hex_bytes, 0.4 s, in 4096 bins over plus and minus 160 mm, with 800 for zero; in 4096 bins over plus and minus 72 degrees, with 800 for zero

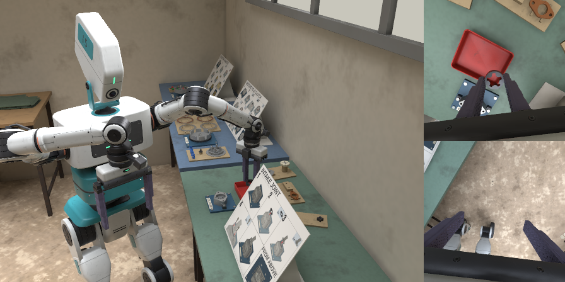R -248 648 924, 0 100 0, -78 0 -63, 128. L 151 851 1449, 0 100 0, 74 0 -67, 39. Base. Camera 1756, -1 42 91, 100 2 0

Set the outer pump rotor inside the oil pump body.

80080080080080080000076D78D7E18007FF832FFF800800800
